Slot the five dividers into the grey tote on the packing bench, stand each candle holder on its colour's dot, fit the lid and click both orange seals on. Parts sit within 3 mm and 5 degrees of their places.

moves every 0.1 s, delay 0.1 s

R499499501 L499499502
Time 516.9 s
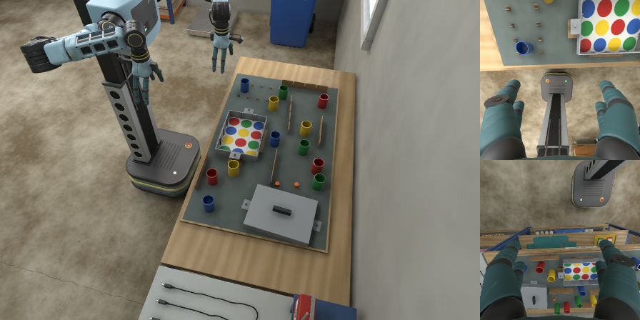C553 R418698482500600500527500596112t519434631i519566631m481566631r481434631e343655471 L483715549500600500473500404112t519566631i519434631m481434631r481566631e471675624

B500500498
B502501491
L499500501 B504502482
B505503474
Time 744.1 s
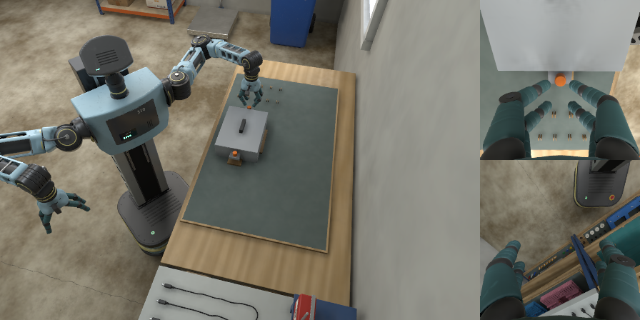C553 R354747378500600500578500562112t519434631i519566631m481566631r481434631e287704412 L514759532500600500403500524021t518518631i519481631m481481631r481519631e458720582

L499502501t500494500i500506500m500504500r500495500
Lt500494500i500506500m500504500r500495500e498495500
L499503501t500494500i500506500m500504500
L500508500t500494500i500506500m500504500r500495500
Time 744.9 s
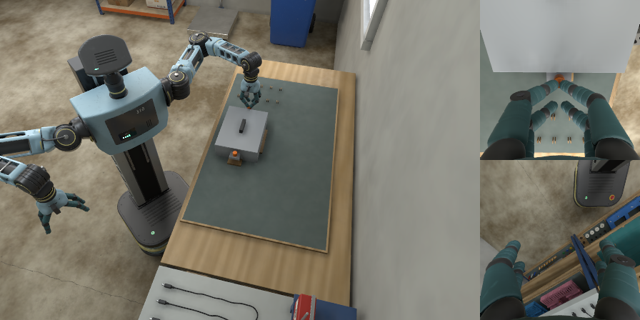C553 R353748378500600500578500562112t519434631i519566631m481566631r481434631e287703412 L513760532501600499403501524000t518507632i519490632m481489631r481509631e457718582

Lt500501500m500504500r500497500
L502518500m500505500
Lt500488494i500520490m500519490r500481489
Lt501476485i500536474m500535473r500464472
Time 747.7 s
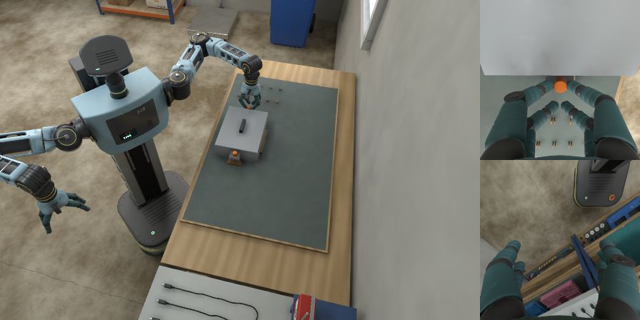C553 R354747378500600500578500562112t519434631i519566631m481566631r481434631e287703412 L514764532500600500403500524017t518517631i519484632m481491631r481509631e457717582

Lt500496499i500508498m500505498r500495498
Lt500488495i500520491m500516491r500484491
Lt500481491i500530484m500526483r500475483
Lt500480490i500531482m500528481r500473481
L499499500t500480491
L499497500
L499495500t500483492i500528485m500524484r500477485
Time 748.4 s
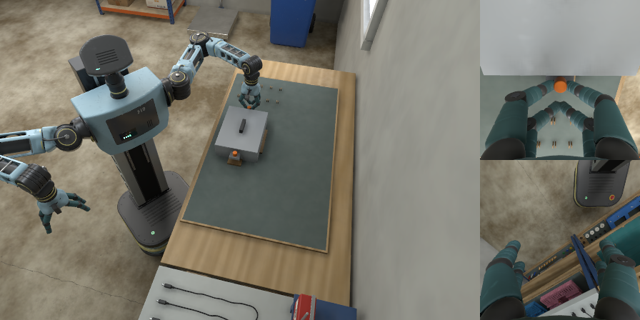C553 R354747378500600500578500562112t519434631i519566631m481566631r481434631e287703412 L514764533500600500403500524013t518515630i519486631m481495630r481505630e457717582

Lt500486494i500524488m500520487r500480488
Lt500484493i500527486m500523485r500478486
L499496499t500482492i500530484m500526483r500475484
Lt500481491i500531482m500527482r500474482
hold
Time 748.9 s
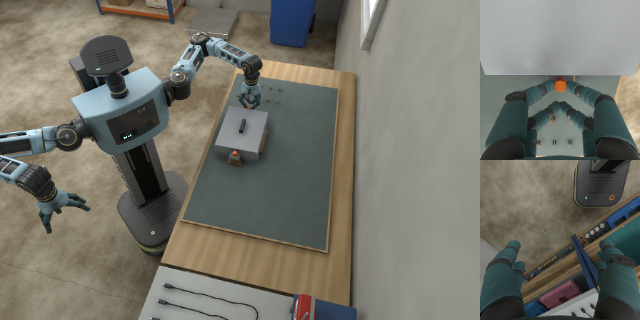C553 R354747378500600500578500562112t519434631i519566631m481566631r481434631e287703412 L514764532500600500403500524013t518515630i519486631m481495630r481505630e457717582

L499497500t500485494i500524488m500521488r500480488
L499498500t500495499i500509497m500508497r500493497
Lt500501500i500499500m500499500r500501500
L499494500t500503500i500497500m500497500r500503500
L499487500t500499499i500500499m500500499r500499499
L500476502t500501499i500499499m500499499r500501499e502502500
L501466505t500506500i500495500m500489500r500511500e504496498
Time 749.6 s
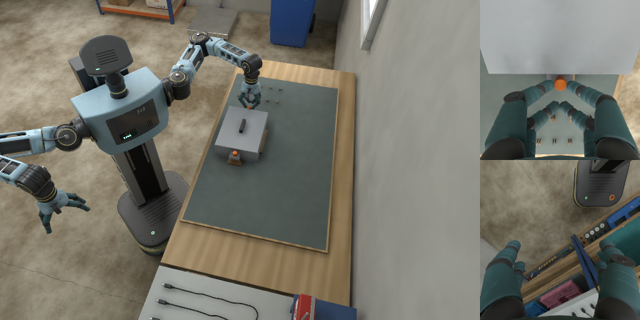C553 R354747378500600500578500562112t519434631i519566631m481566631r481434631e287703412 L514761532500600500403500524017t518517630i519484631m481492630r481507630e457717582

L502457508t500519501i500483500m500476501r500524501e501485498
L502452511t500521501i500479500m500472501r500528501e498474497
L502454514t500514501r500522501e496471496
L503460515
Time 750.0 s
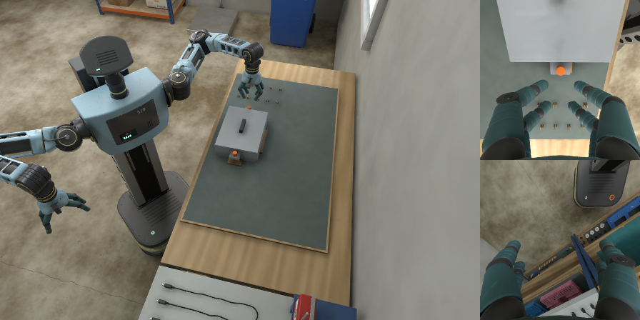C553 R354747378500600500578500562112t519434631i519566631m481566631r481434631e287704412 L514748535500600500403500524044t518532631i519472631m481474631r481525631e457713582

L502470514
L502479511e498489498
L501488507
Lm500499500
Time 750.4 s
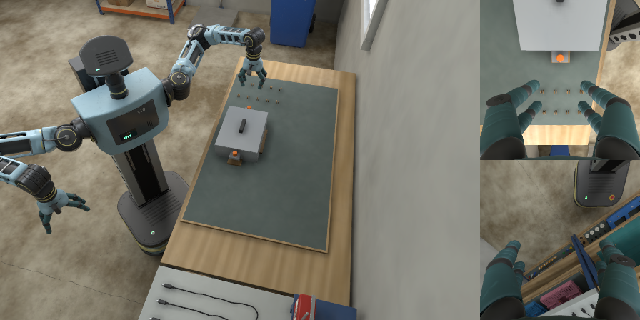C553 R354747378500600500578500562112t519434631i519566631m481566631r481434631e287704412 L515736539500600500403500524059t518538631i519463631m481463631r481537631e456707581

hold
L500500500
hold
hold
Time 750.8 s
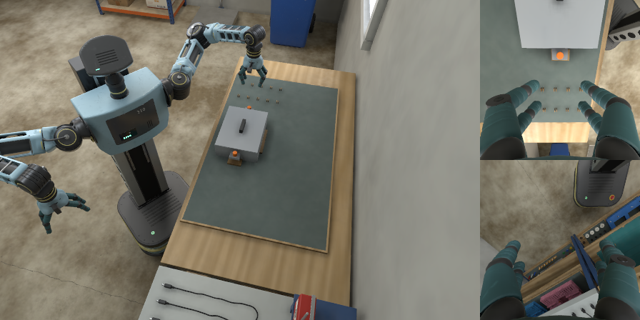C553 R354747378500600500578500562112t519434631i519566631m481566631r481434631e287704412 L515735540500600500403500524059t518538632i519462631m481462631r481538631e456706580

hold
hold
hold
hold
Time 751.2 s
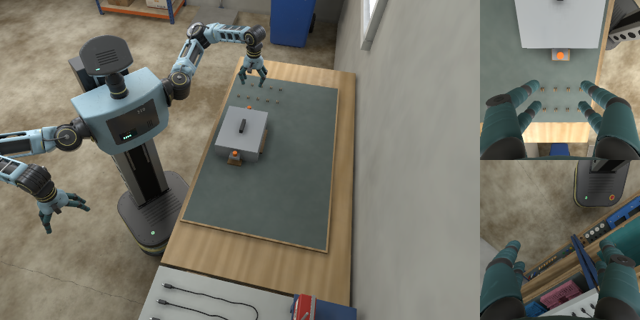C553 R354747378500600500578500562112t519434631i519566631m481566631r481434631e287704412 L516735540500600500403500524059t518538632i519462631m481462631r481538631e456706580

hold
hold
hold
hold
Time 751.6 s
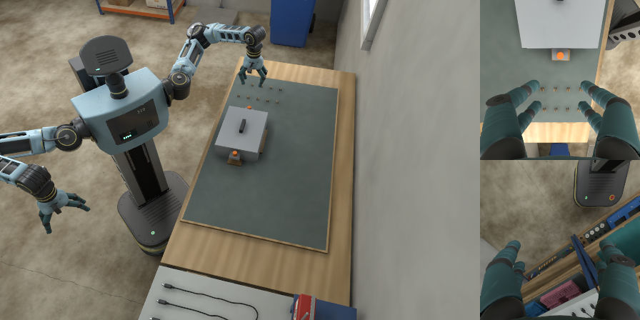C553 R354747378500600500578500562112t519434631i519566631m481566631r481434631e287704412 L516735540500600500403500524059t518538632i519462631m481462631r481538631e456706580

done
